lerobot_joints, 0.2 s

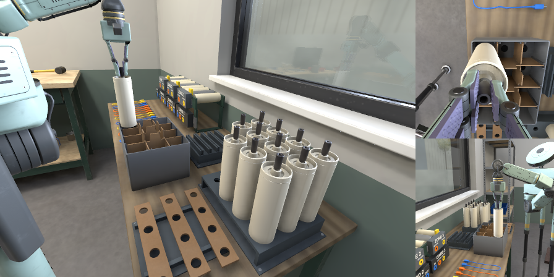R joints -65 118 62 98 57 110 94, 636 48 300, 0 1 -100, 63 -77 -1, 13. Torso joints 605. Base. Camera -2 -407 403, 88 18 -44, 22 -97 5
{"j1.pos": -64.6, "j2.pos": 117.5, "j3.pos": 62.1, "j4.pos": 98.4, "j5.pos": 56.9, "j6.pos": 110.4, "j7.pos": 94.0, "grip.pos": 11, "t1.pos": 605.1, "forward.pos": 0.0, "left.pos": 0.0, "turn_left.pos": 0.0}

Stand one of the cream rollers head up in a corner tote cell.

{"j1.pos": -64.9, "j2.pos": 116.5, "j3.pos": 62.7, "j4.pos": 100.0, "j5.pos": 57.6, "j6.pos": 109.4, "j7.pos": 93.5, "grip.pos": 0, "t1.pos": 605.2, "forward.pos": 0.0, "left.pos": 0.1, "turn_left.pos": 0.0}
